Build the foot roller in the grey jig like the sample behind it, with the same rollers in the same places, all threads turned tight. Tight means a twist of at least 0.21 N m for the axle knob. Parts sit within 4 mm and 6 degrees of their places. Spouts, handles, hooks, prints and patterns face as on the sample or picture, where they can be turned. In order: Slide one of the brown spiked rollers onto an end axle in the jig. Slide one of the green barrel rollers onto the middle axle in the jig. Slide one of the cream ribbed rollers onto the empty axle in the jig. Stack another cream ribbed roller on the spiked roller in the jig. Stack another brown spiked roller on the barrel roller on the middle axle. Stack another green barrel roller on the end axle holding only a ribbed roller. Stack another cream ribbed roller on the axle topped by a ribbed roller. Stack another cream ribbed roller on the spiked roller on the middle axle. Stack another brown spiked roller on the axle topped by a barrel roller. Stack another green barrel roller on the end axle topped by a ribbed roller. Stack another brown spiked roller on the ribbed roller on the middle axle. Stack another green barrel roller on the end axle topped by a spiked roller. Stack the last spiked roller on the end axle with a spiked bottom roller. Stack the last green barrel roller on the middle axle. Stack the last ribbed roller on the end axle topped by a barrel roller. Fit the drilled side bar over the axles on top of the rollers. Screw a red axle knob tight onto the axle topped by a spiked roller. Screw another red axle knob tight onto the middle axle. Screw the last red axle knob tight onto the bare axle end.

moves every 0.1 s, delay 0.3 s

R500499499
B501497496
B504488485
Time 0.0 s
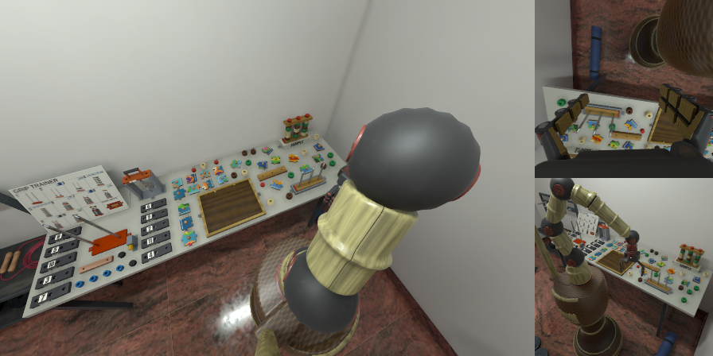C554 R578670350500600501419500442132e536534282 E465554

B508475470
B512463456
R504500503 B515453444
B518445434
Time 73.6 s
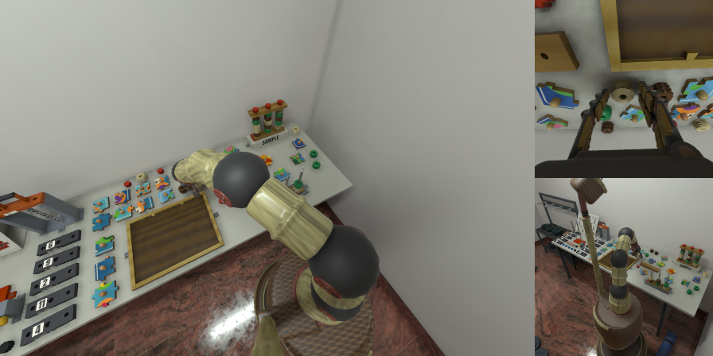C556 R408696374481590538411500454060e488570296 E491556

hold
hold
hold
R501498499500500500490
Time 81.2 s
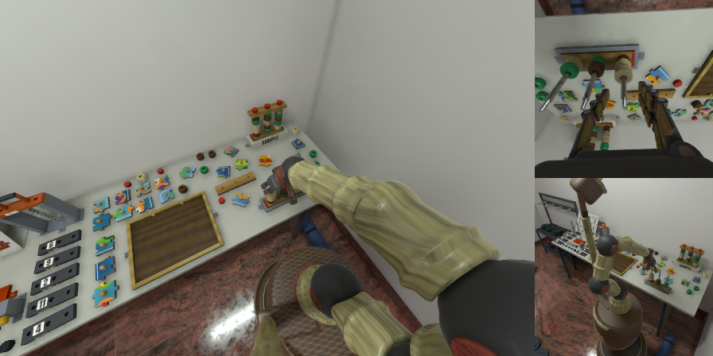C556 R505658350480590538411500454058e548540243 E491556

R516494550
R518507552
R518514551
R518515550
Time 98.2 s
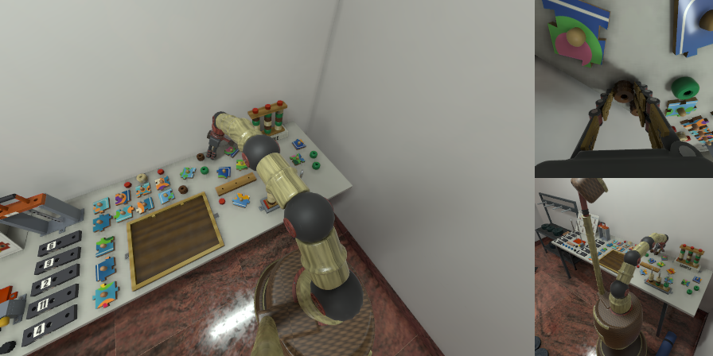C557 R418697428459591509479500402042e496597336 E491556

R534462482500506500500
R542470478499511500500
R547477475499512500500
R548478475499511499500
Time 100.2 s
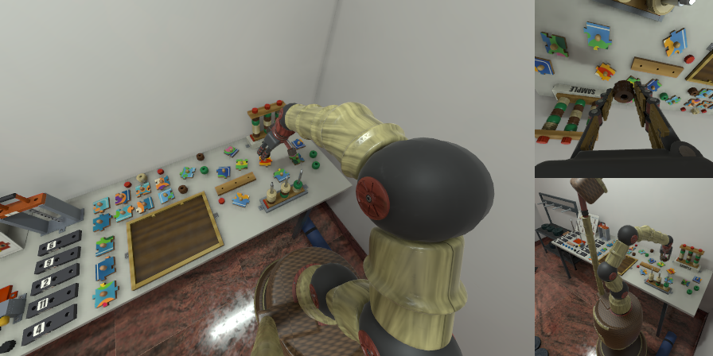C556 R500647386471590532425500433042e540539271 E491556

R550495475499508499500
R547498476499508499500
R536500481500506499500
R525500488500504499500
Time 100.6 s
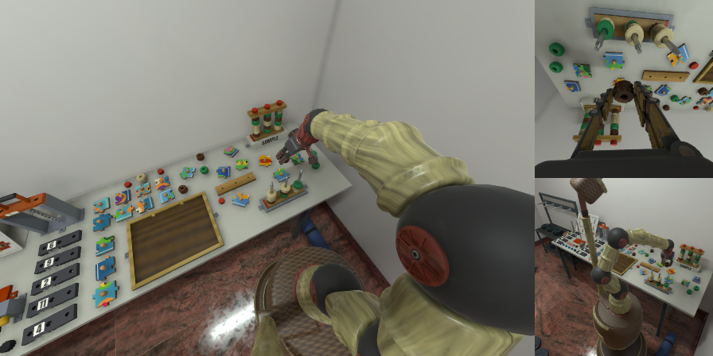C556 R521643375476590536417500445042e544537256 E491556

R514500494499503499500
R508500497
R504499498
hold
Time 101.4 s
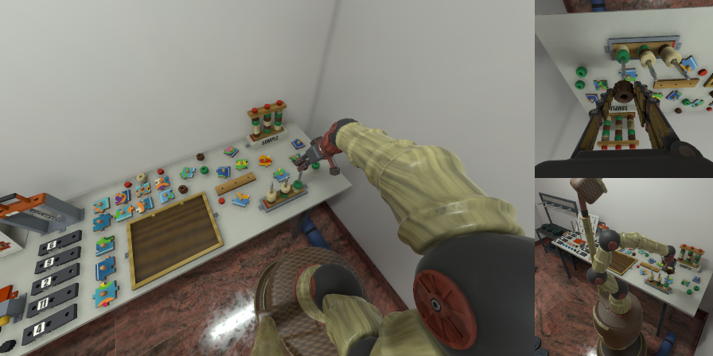C556 R538643367480591537411500454042e543537247 E491556

hold
R500499499
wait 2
R501499500
hold
R501500500
R501506500
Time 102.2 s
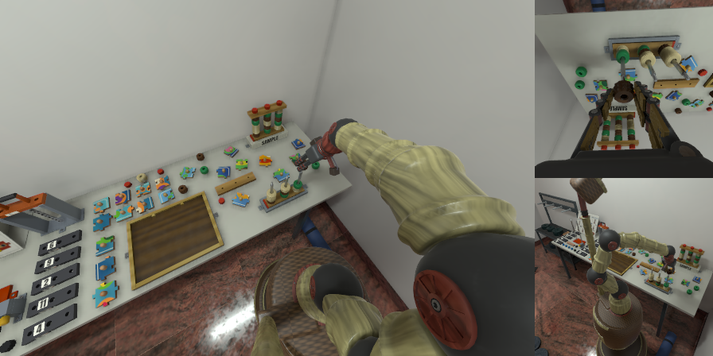C556 R538643367480591537411500453042e543537247 E491556

R500513501
R500516501
R500516500
R501516499
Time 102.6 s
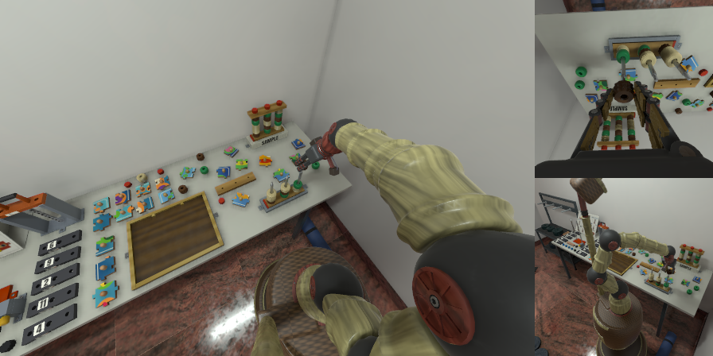C556 R538644367480591537411500453042e543537248 E491556

R501517498
R501521499
R500527499
R500536499
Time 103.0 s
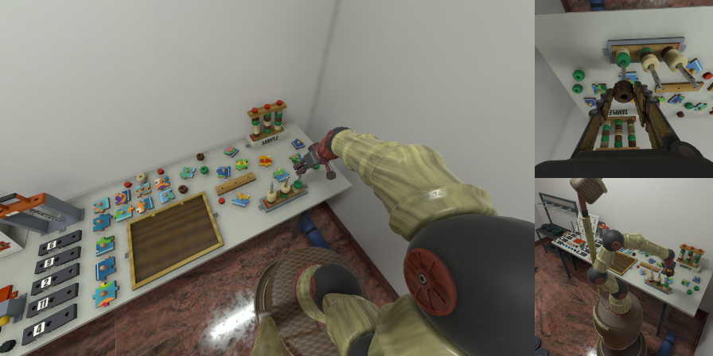C556 R538652368480591537411500453042e544539252 E491556

R501539498
R501535498
R501524499501500500518
R501513499
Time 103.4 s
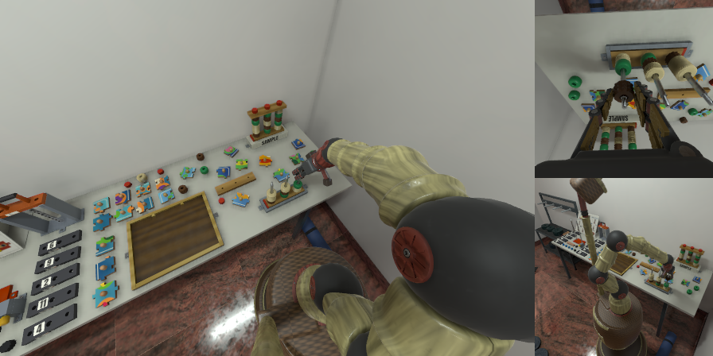C556 R537664368480591537412500453042e544541258 E491556

R501506499
R501502499
hold
hold
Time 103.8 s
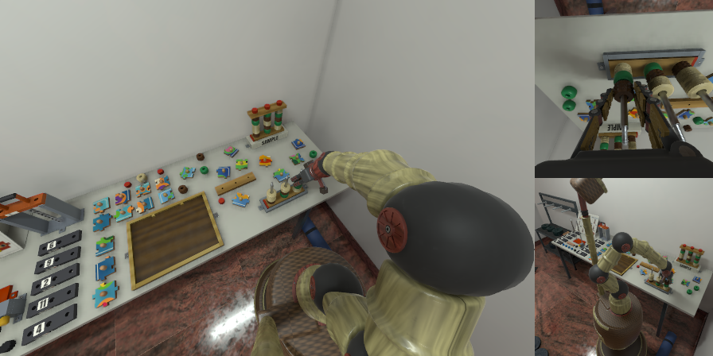C556 R538676367480591537412500453042e545545263 E491556

hold
hold
hold
R501485498
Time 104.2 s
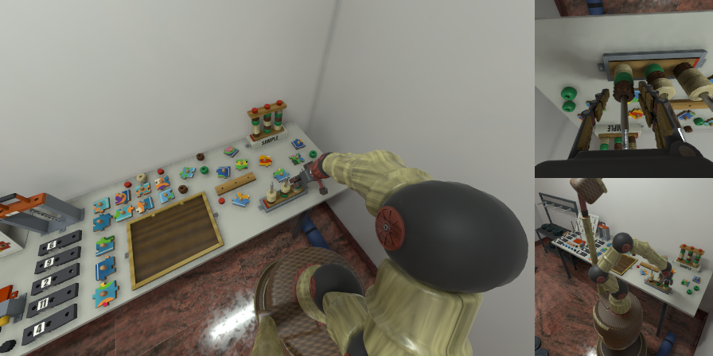C556 R538677368480591538411500453060e545545264 E491556

R503472494
R510465481
R518469467
R528476463
R533486471499501500500
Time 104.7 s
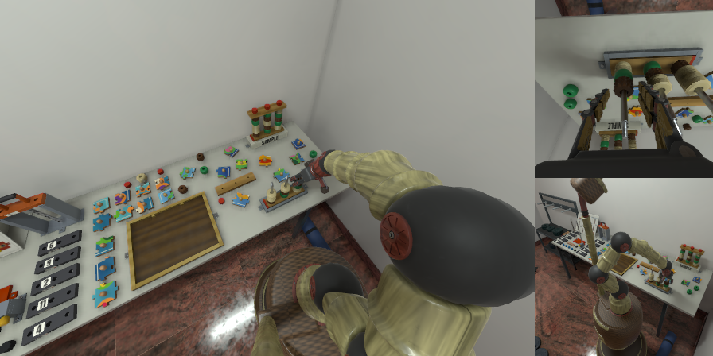C556 R538671367480591538412500453060e544543259 E491556

R531500501499503500500
R526511532499505500500
R521518550499505500500
R519518553500505499500
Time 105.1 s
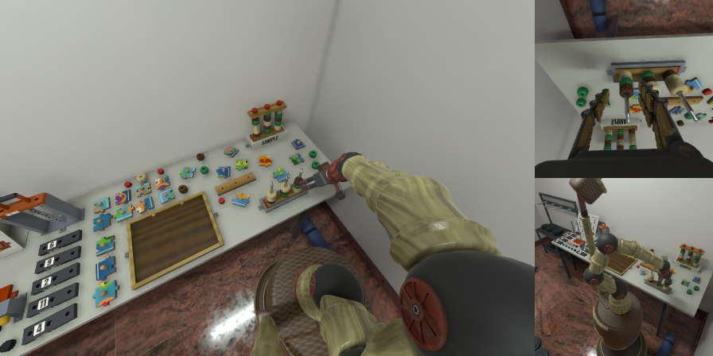C556 R548661355480590538411500454060e541541244 E491556

R517517551500505499500
R517515550501505500500
R517515551501504500500
R517516551501504499500
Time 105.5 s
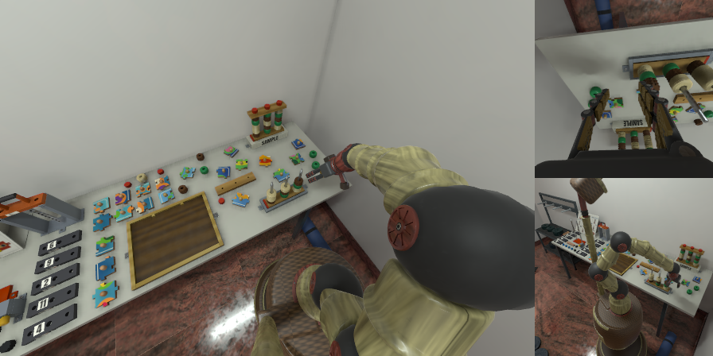C556 R557668370483591538409499460060e546543263 E491556

R516515549502504499500
R514513544502504500500
R511509532502504500500
R507505521
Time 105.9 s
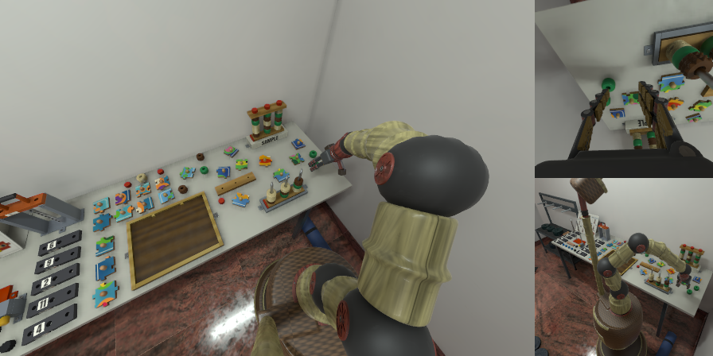C556 R564675392485591538406499465060e552548285 E491556

R504501511
R502500505
hold
R500499500
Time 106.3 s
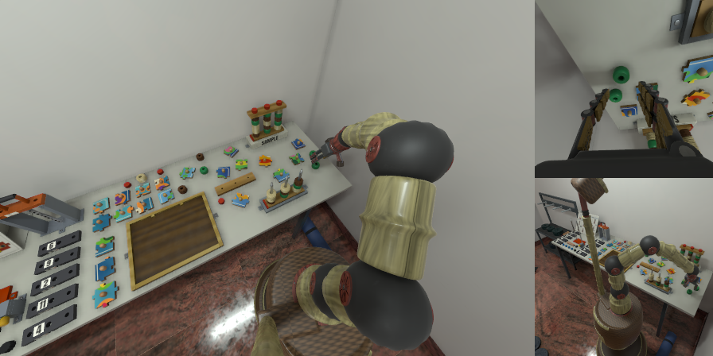C557 R568679405487591540405500469060e556553297 E491556

hold
hold
hold
R499498499
hold
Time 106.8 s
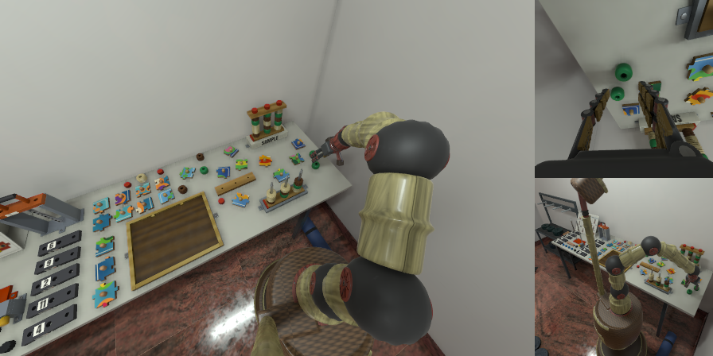C557 R569680407487590541405500469060e556554299 E491556

R499498499
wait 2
R499508498
R499519497499501500500
R500528496
R500529498
R500524497
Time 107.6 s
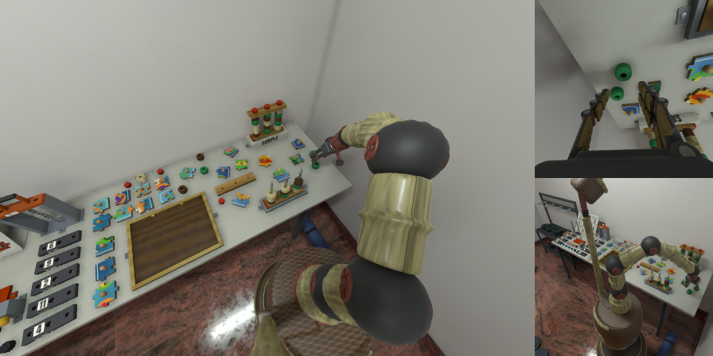C557 R569681408487590541405500470060e556555299 E491556

R500515499501500500474
R500508498
R500504499
R500501499
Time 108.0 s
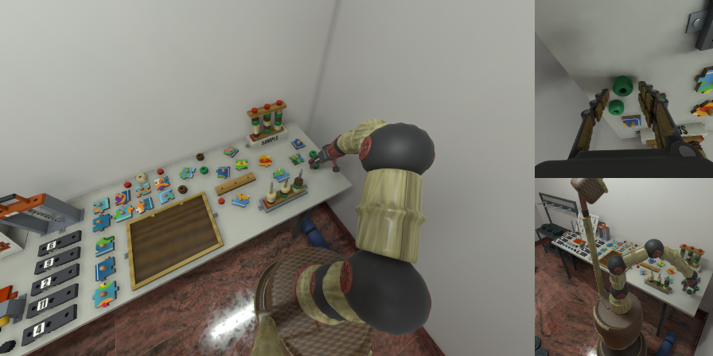C557 R569693407487591540405500470060e557560304 E491556

hold
hold
hold
hold
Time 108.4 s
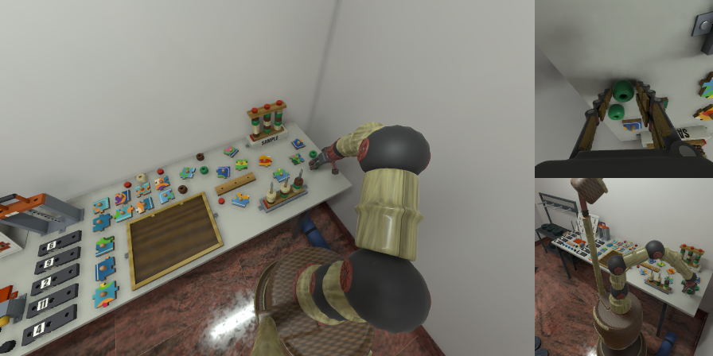C557 R569696407487591540405500470047e558562305 E491556

hold
R499485499500500500490e498496496
R498471498e495489488
R493457493
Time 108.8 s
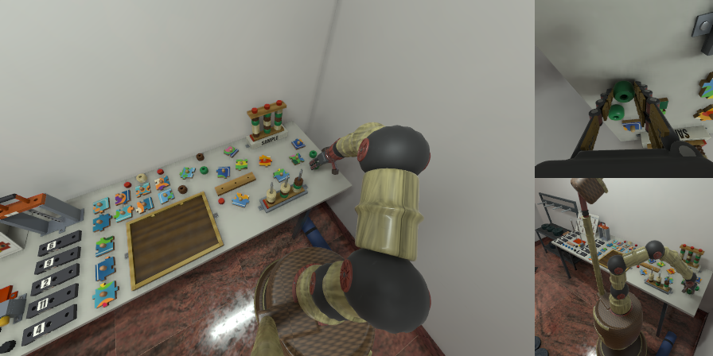C557 R569696407487591540405500470042e558562305 E491556

R487452487
R479453481500498500500
R473458476500496500500
R469462473499496500500
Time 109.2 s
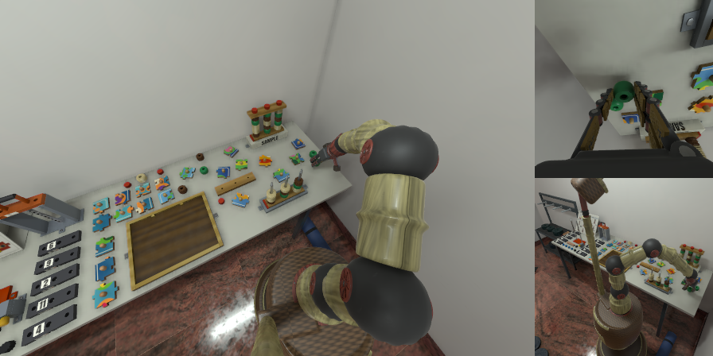C557 R568686405487591540405500470042e556557299 E491556

R468463472499497500500
R468464471499497500500
R467465470499497501500
R467465470500497501500
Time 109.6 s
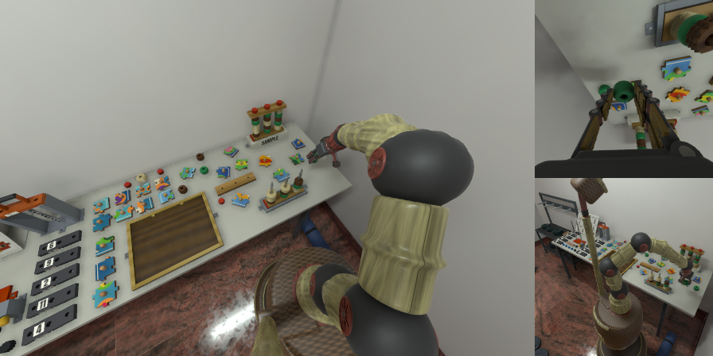C557 R558669397486590540406500467042e550547284 E491556

R466467470499497501500
R465470469499496500500
R464474467499496500500
R462479465500496501500
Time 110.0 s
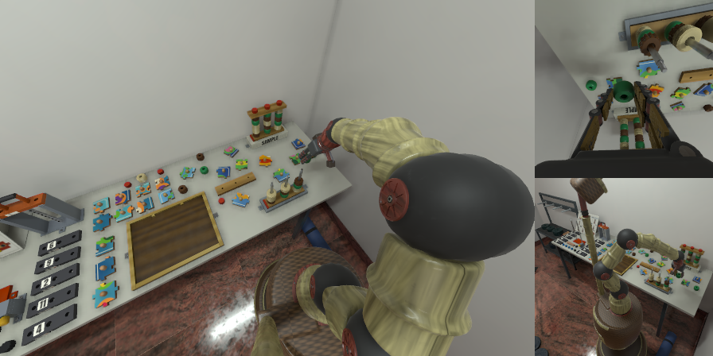C556 R544654385485590540407501464042e545540267 E491556

R461483464499496501500
R460489463499497501500
R460494464499497501500
R462499465499497501500
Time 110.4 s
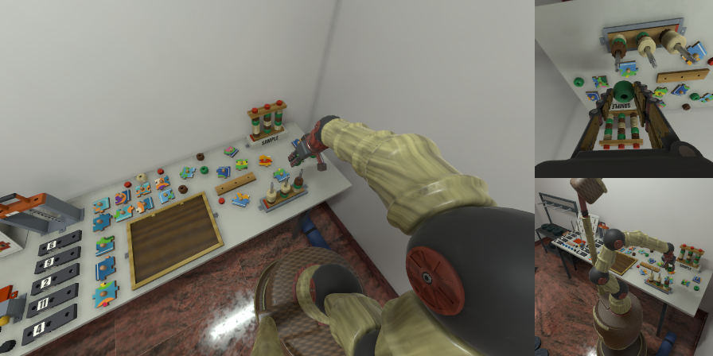C556 R529644372484590539409501459042e544537250 E491556

R465502469499497501500
R474503476
R483503484
R491501491500499501500
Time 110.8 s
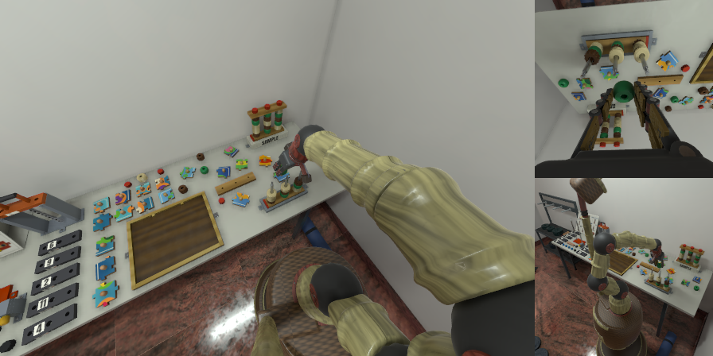C556 R513641357482591538410501456042e548537238 E491556

R496501495
hold
hold
R501498499
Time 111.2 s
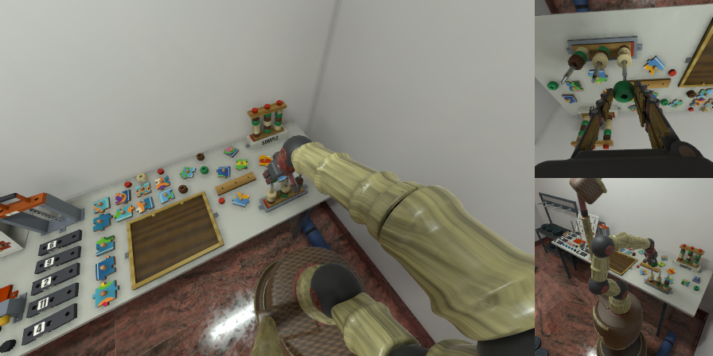C556 R505643350481591538411500454042e551538235 E491556

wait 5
R502499500
hold
hold
hold
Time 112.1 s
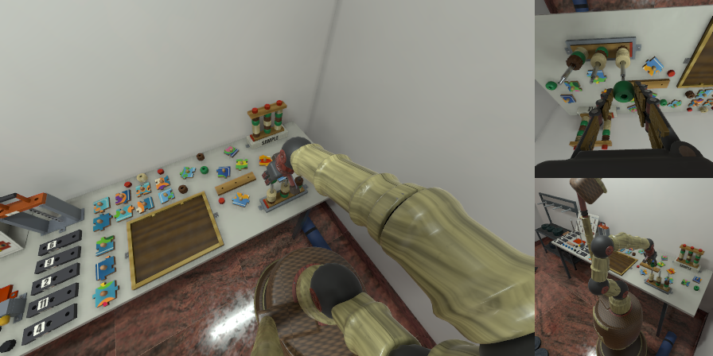C556 R504643350481591538411500454042e551538235 E491556

R502506499
R502513499
R501517499
R501516499
R501517498
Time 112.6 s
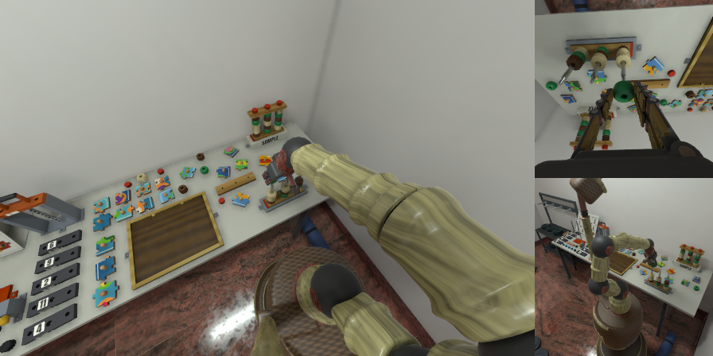C556 R505644350481591538411500454042e551538236 E491556

R501518498
R501524499
R501529499
R501529499
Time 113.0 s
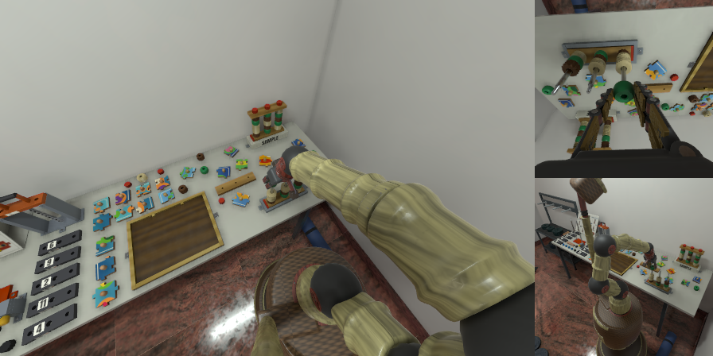C556 R505652350481591538411500454042e550539239 E491556

R501523499500499500518
R502514499
R502507499
R501502499
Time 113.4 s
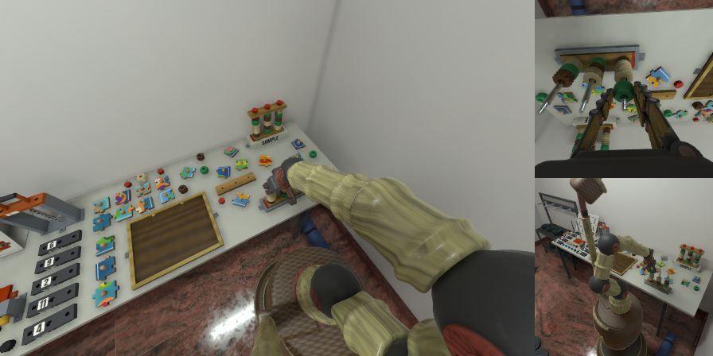C556 R505664350481591537411500454042e547540245 E491556

hold
hold
hold
hold
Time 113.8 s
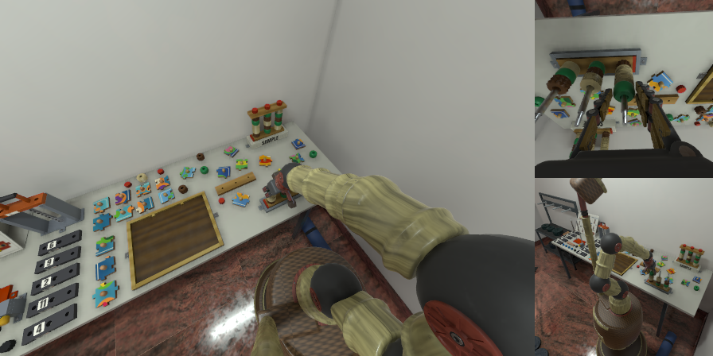C556 R505668350481591537411500454052e546540248 E491556

hold
R501484499e504500491
R501468499e507498481
R499453500
R494448501
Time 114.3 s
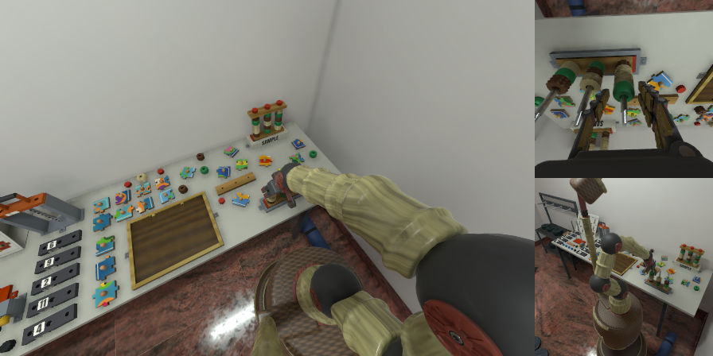C556 R505668350481591537411500454060e546540248 E491556

R480454504
R464467506
R452489507
R447506507
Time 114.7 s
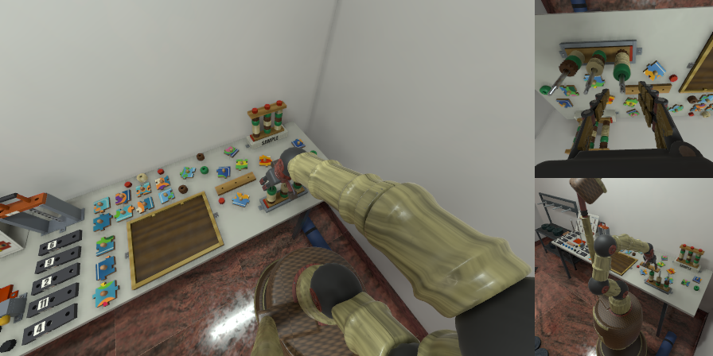C556 R503650350481591537411500454060e550539239 E491556

R446517507
R446518507
R446518506
R447518506
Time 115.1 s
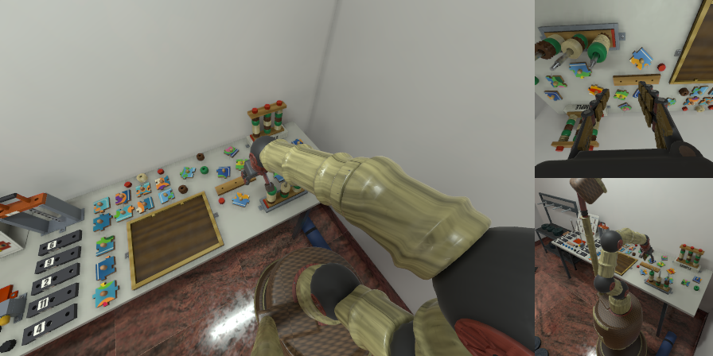C556 R483647353482591537411501454060e548537248 E491556

R447518506
R446518507501500502500
R446519507
R447519507
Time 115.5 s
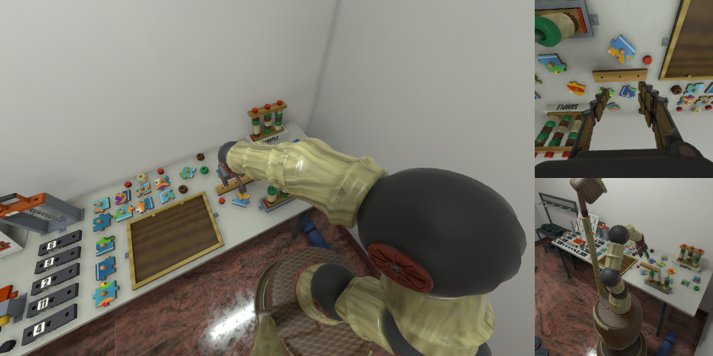C556 R461655356482591537411501454060e536538263 E491556

R447518507
R447518507
R447518507
R447518507
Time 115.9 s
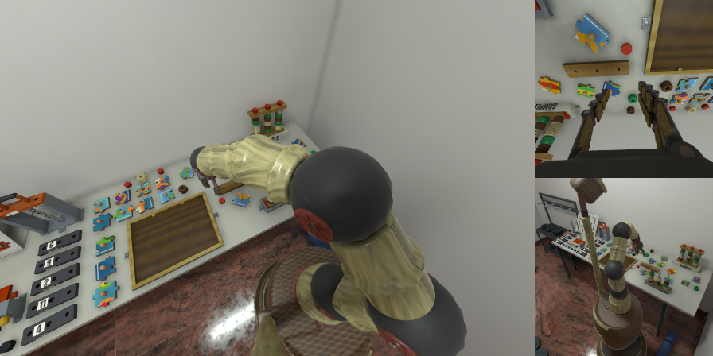C556 R438663359482591537411501454060e521544274 E491556

R446518507
R447518507
R449517507
R455516506
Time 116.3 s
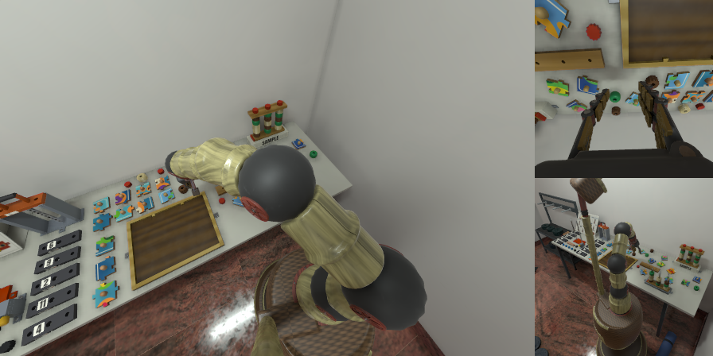C556 R416671362482591537411501454060e504552283 E491556

R466511505
R478506503
R489501501
R495500500
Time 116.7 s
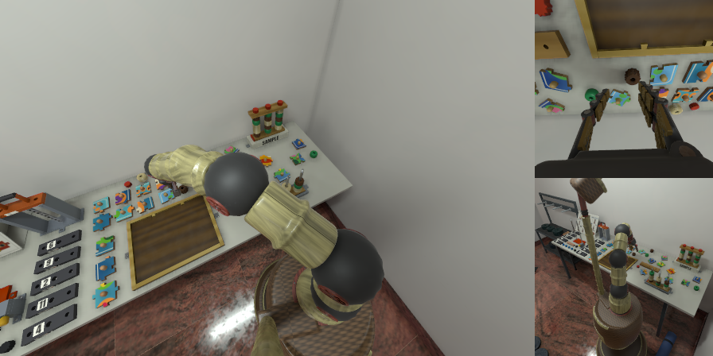C556 R396678365481591537411501454060e488563290 E491556

hold
hold
hold
hold
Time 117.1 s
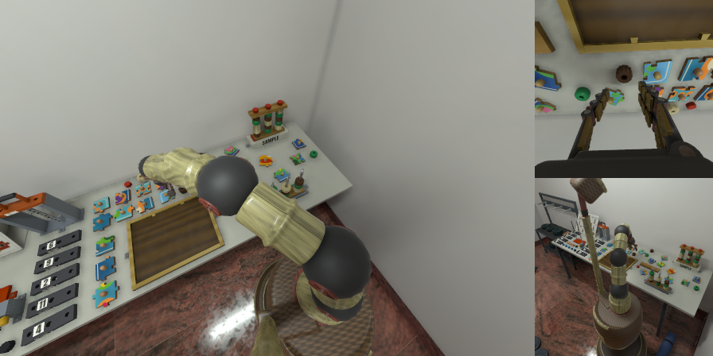C556 R391679366481591537411500454060e483567291 E491556

R501509500
R500519500
R499529500
R498529501
R501524500
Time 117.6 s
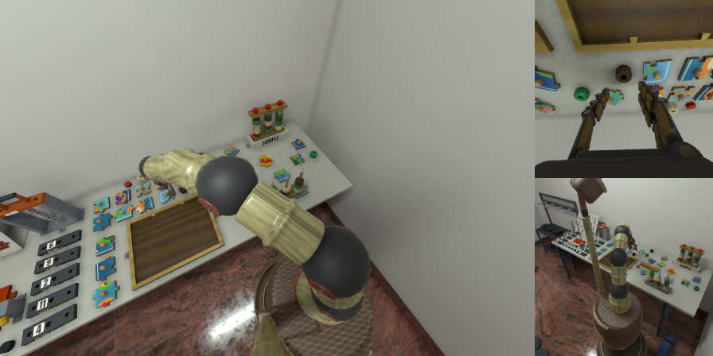C556 R390681366480591537411500454060e483568292 E491556

R501515499501499500474
R502507499
R502504499
hold
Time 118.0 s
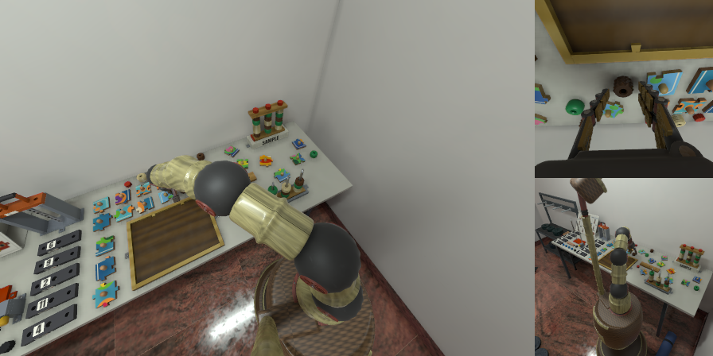C557 R390693366481591537411500454060e479574294 E491556

R501499499
hold
hold
hold
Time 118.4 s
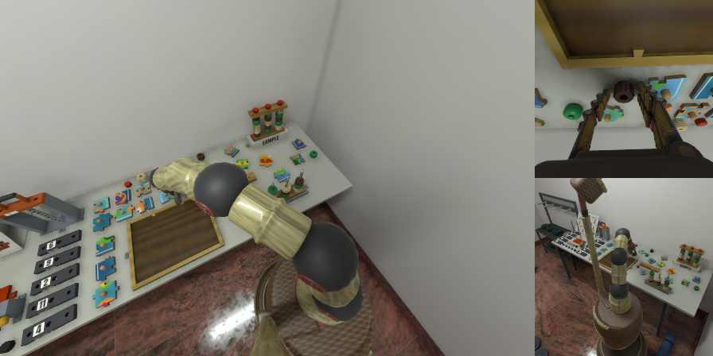C556 R390696367481591538412501453053e478576294 E491556

hold
R502484499
R504470499
R513456499500500501490
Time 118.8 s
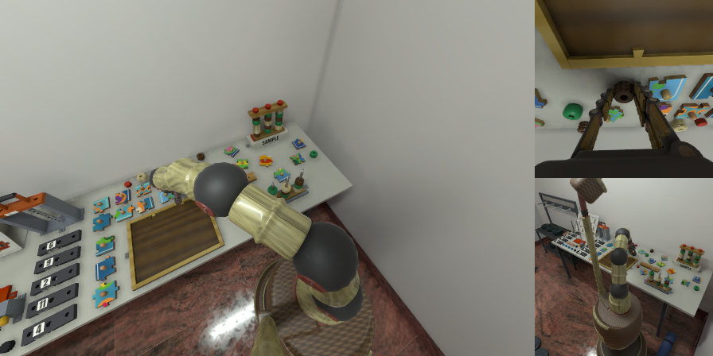C556 R390696366481591538412501453042e478576294 E491556

R526455498
R539460497
R548470496
R553477496
